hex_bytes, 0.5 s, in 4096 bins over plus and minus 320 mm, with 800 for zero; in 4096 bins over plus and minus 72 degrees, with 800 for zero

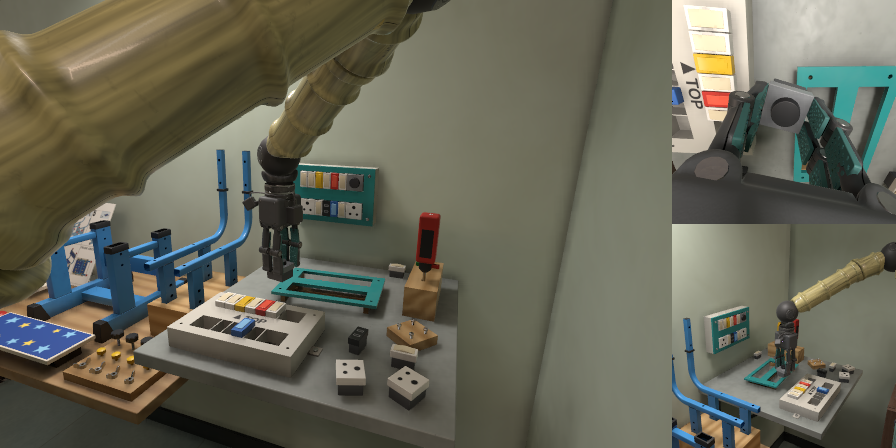R -113 279 743, 1 100 1, 52 -1 85, 44. Base. Camera 394, 1 25 97, 100 -3 0

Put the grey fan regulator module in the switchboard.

5F765D84F80A8006B2AE0800800800
